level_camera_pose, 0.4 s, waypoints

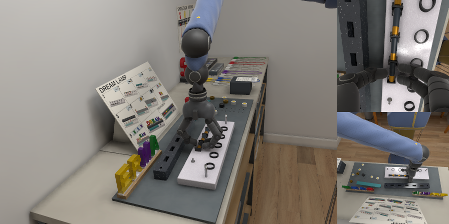R 72 488 827, 0 100 0, 94 0 -33, 21, tips 0 -23 158, 15 20 160, -15 21 161. Base. Camera 1392, -3 39 92, 100 9 0
R518622457500600500594500467021t500500500i500500500m500500500 B500500500

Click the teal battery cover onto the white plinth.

R518614457500600500594500467020
